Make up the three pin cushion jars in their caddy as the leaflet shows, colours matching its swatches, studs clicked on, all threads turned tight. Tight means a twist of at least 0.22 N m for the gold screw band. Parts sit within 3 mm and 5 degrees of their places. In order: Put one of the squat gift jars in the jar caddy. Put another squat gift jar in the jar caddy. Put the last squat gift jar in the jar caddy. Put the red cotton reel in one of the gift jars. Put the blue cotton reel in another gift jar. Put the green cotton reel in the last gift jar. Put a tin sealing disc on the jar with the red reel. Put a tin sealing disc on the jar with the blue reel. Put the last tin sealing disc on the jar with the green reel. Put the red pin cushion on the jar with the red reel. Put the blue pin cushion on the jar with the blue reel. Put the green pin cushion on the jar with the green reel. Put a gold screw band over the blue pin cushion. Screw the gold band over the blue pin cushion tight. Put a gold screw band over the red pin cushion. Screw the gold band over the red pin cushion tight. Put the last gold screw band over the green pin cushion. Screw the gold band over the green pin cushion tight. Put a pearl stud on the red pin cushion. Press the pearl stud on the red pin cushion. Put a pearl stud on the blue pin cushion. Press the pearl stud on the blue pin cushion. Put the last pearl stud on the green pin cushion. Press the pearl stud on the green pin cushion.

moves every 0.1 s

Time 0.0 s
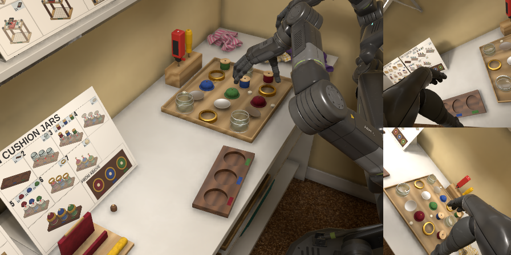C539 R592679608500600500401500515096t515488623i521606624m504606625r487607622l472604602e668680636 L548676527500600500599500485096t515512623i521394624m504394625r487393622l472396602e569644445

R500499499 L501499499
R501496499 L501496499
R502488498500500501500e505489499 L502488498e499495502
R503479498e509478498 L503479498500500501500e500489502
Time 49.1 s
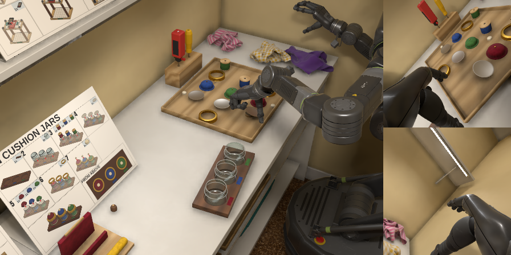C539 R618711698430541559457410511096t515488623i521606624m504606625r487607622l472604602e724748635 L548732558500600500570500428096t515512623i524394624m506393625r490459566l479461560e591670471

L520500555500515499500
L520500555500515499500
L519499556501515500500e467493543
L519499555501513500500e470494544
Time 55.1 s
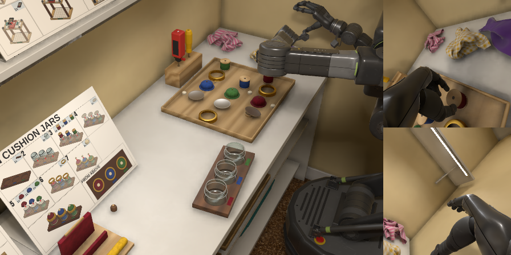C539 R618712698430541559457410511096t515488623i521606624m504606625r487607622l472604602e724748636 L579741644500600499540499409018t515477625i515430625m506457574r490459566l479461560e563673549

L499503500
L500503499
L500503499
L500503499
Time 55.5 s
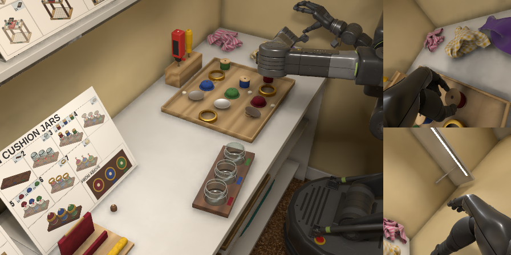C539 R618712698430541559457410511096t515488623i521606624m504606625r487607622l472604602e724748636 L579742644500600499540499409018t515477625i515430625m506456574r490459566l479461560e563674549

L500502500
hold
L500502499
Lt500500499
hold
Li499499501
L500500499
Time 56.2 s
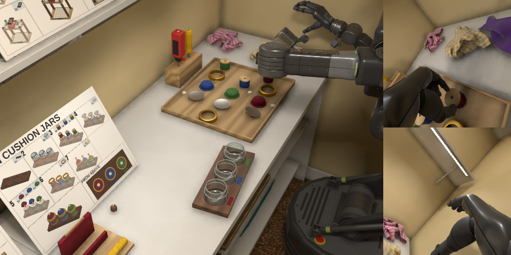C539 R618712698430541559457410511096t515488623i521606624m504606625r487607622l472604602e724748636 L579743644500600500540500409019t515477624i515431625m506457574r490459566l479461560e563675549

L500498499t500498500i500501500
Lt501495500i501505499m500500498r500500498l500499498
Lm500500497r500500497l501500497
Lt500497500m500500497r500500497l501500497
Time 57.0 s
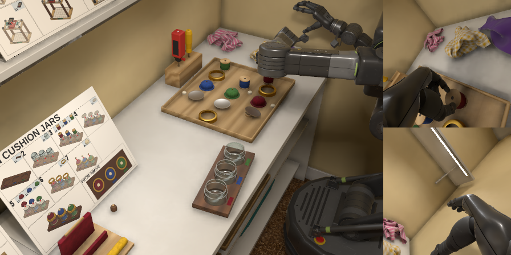C539 R618712698430541559457410511096t515488623i521606624m504606625r487607622l472604602e724748636 L579742644500600499541499409014t515473624i516433625m506456568r490459561l479460555e563674549

hold
L500499499501500500500
Lt500499500i500501500m500500502r500500501l500501501
L500499500t500501500i500499500r500501503l500500502
Lt500502500i500498500m500500502r500501505l500500502
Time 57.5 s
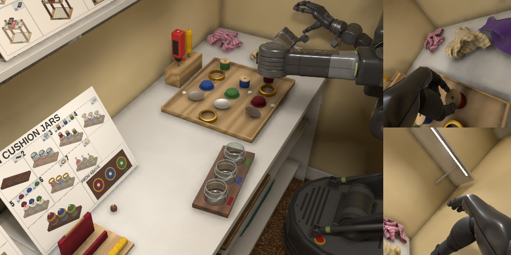C539 R618712698430541559457410511096t515488623i521606624m504606625r487607622l472604602e724748636 L579742644500600500541500409014t515474624i516433625m506457570r491459563l478460557e563675549

Lt500496499i500503499m500500504r500501503l500501503
Lt500495499m500500501r499500499l501501500
Lt499498500i499500500m500500503r500500501l500501502
Lt499503501i499501501r500500501
Lt500503501
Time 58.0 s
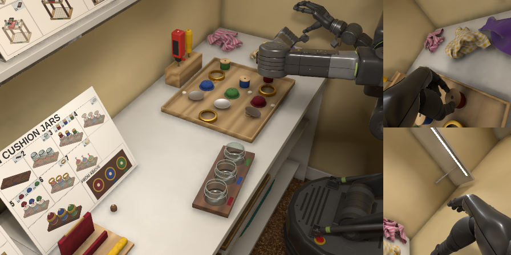C539 R618712698430541559457410511096t515488623i521606624m504606625r487607622l472604602e724748636 L579742644500600500541500409012t515472624i515434625m506457574r490460566l478461560e563675549

Li500503500
Lt501496499l501500500
Lt501494499i501504499m500500498r500500498l501499498
Lm500500497r500500497l501500497
Lm500500497r500500497l500500497
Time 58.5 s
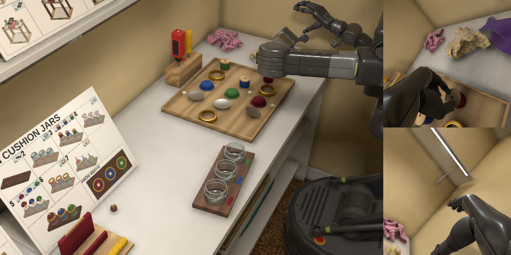C539 R618712698430541559457410511096t515488623i521606624m504606625r487607622l472604602e724748636 L579742644500600500541500409005t516468624i516438625m507457572r490460564l479461558e563675549

Lm500500497r500500498l500500498
Lt500499500i500501500r500499498
Lm500499498l500499499
Lt500498500i500501500l500499499
Li500501500m500500499
Li500501500
Lt500498500i500501500
Lt499502501i499498501m500500506r500501505l500501504
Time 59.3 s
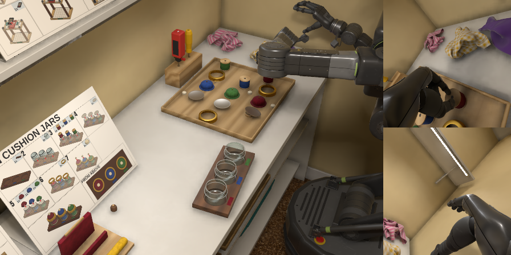C539 R618712698430541559457410511096t515488623i521606624m504606625r487607622l472604602e724748636 L579742644500600500541500409002t516465624i516441625m507456568r490459561l479460555e563675549

L500498499t499503501
L500495499r500501503
L499496500r500500501
hold
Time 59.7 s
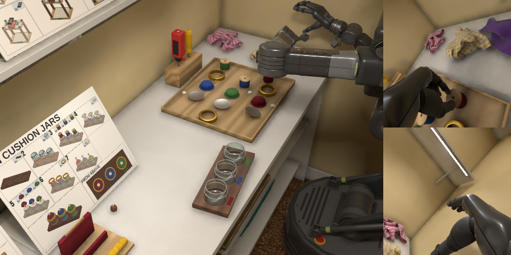C539 R618712698430541559457410511096t515488623i521606624m504606625r487607622l472604602e724748636 L579741644500600500541500409006t515468625i515438626m507456574r491460566l478461559e563674549

L500500500t500506500i500494500
L500500500t500509500i500491500
hold
hold
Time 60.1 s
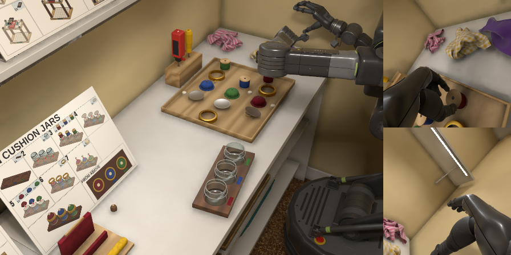C539 R618712698430541559457410511096t515488623i521606624m504606625r487607622l472604602e724748636 L579741645500600500541500409019t515477625i515430626m507456574r491460566l478461559e563674549

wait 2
L500501500
L500504500
L500504499
L500502499
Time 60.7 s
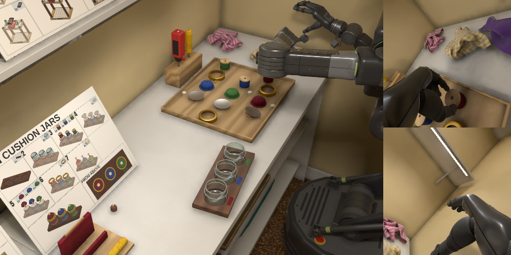C539 R618712698430541559457410511096t515488623i521606624m504606625r487607622l472604602e724748636 L579742645500600500541500409019t515477625i515430626m507456574r491460566l478461559e563675549

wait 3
L500499499t500496500i500503500
Lt500493500i500505500
Li500506500
Lt500494500i500506500
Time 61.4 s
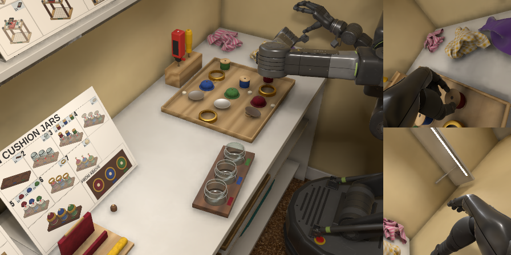C539 R618712698430541559457410511096t515488623i521606624m504606625r487607622l472604602e724748636 L579742644500600500540500409013t515472625i515433626m507456574r491460566l478461559e563675549

Lt500497499i500503499
L499500500t500495498i500505498m500500498r500499498l501500499
Lm500500497r500500497l501500497
Lm500500497
Li501505499m500500497r499500497
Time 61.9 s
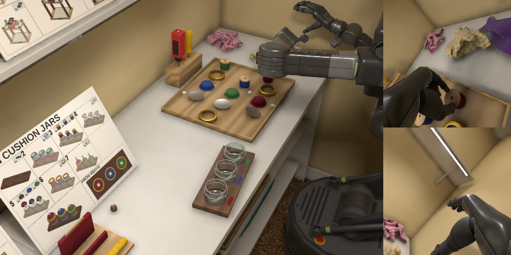C539 R618712698430541559457410511096t515488623i521606624m504606625r487607622l472604602e724748636 L579742645500600500541500409014t515473624i515433625m507456571r491460563l479461557e563675549

Lm500500497l500499498
L500499499
hold
L500498499
L500495499
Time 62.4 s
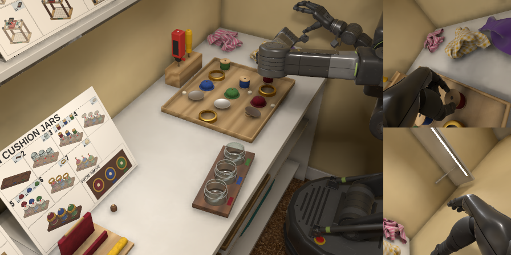C539 R618712698430541559457410511096t515488623i521606624m504606625r487607622l472604602e724748636 L579742644500600500541500409013t515473624i515433625m507456569r490460561l479460555e563675549

L500489500
L499482500
L499469498
L498459493
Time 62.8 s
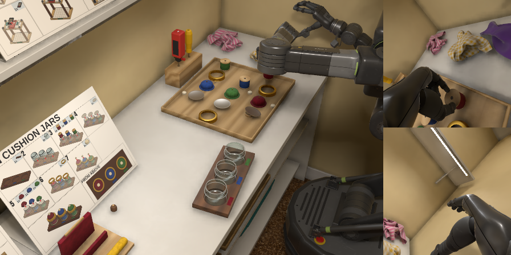C539 R618712698430541559457410511096t515488623i521606624m504606625r487607622l472604602e724748636 L579737645500600500541500409013t515473624i515433625m507456569r490460561l479460555e563670548

L492459480
L487468465
L482482452
L480493447
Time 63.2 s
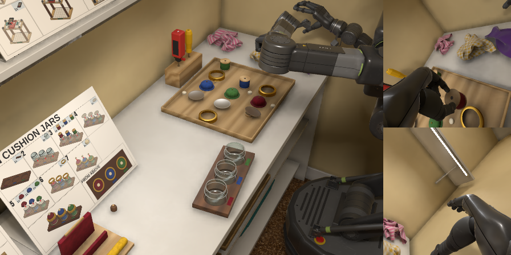C539 R618712698430541559457410511096t515488623i521606624m504606625r487607622l472604602e724748636 L575722632500600501541501409013t515473624i515433625m507456569r490460561l479460555e562663533

L479499445
L480499446
L480499446e515498442
L480500446499500500500e519499443
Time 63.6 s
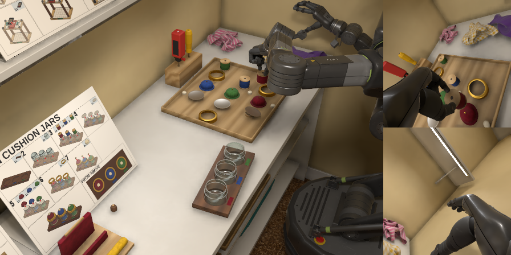C539 R618712698430541559457410511096t515488623i521606624m504606625r487607622l472604602e724747636 L566722609500600501541501409013t515473624i515433625m507456569r490460561l479460555e566663508

L480500447
L479501446499499500500
L479499447500494500500
L479499447500488500500
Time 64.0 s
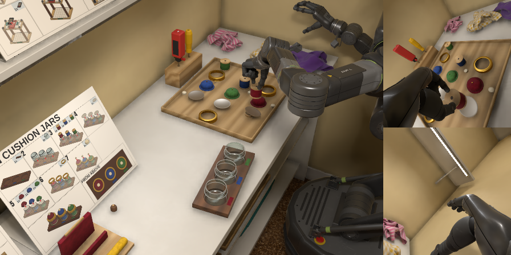C539 R618712698430541559457410511096t515488623i521606624m504606625r487607622l472604602e724747635 L558722586500600501544501410013t515473624i515433625m507456569r490460561l479460555e577665486

L480499447499483499500
L480499448499481500500
L480499448499481500500
L480500448499481500500
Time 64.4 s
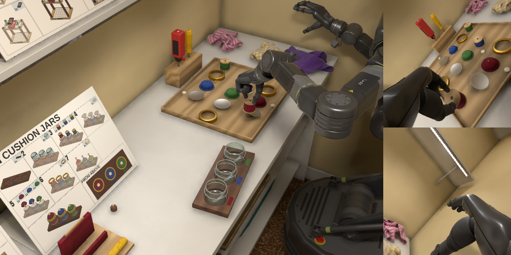C539 R618711698430541559457410511096t515488623i521606624m504606625r487607622l472604602e724747635 L551722566500600501563501422013t515473624i515433625m507456569r490460561l479460555e591669471

L479500447499481500500
L479500447500480500500
L479499447500481500500
L479499447499481500500e527508485
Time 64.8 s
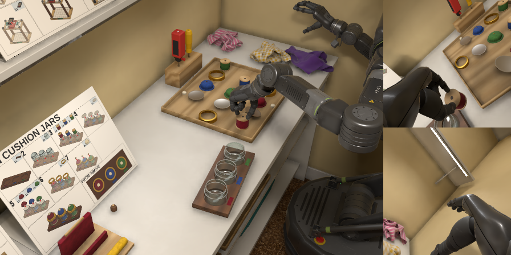C539 R618711698430541559457410511096t515488623i521606624m504606625r487607622l472604602e724747635 L541722541500600501584501445013t515473624i515433625m507456569r490460561l479460555e605672461

L479499448499481500500e523508489
L479500448499480500500e521507491
Re500500501 L479499448500481500500e518506493
L480499447500481500500
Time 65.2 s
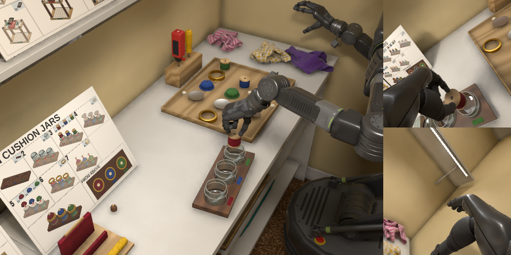C539 R618711698430541559457410511096t515488623i521606624m504606625r487607622l472604602e724748636 L533722518500600501595500470013t515473624i515433625m507456569r490460561l479460555e614675457

L480499447499481500500
L479500447499480500500
L479499448499481500500
Re500499500 L480499449499482500500e502503500
